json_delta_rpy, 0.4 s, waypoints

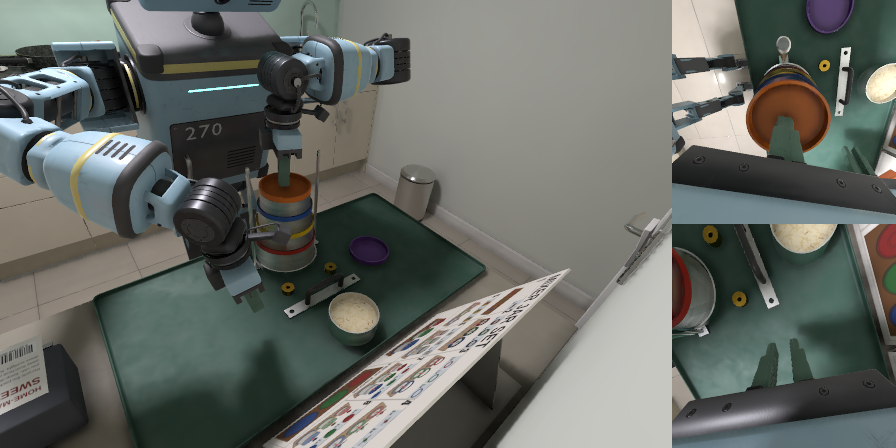R 574 -154 99, 4 24 -97, 99 -15 0, 18. L 404 8 212, 0 0 -100, 95 -30 0, 0. Base. Camera 953 -313 572, -60 53 -59, 61 79 9

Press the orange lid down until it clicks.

{"right": {"position": {"x": 0.3, "y": 0.2, "z": 0.2}}, "left": {"position": {"x": -0.1, "y": 1.4, "z": -18.0}, "rotation": {"roll": -0.1, "pitch": -0.1, "yaw": 0.0}}, "base": {"forward": -0.1, "left": 0.0, "turn_left": 0.0}}
